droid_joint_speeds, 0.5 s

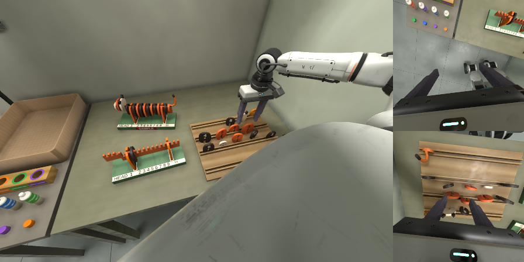R joints 69 90 -81 101 -92 78 -143, 362 -514 122, 0 0 -100, 44 90 0, 68. L joints 116 64 -89 118 -68 105 -123, 360 280 344, 0 0 -100, 0 -100 0, 128. Torso joints 372. Base. Head -38 49. Camera 131 -48 588, 51 -40 -76, -61 -79 0

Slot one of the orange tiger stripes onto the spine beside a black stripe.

[-0.06, 0.03, -0.04, -0.11, 0.02, -0.09, -0.17, 0.47, 0.00, 0.00, 0.00, 0.00, 0.00, 0.00, 0.00, 0.00, 0.000, 0.000, 0.000, 0.000, 0.00, 0.00]
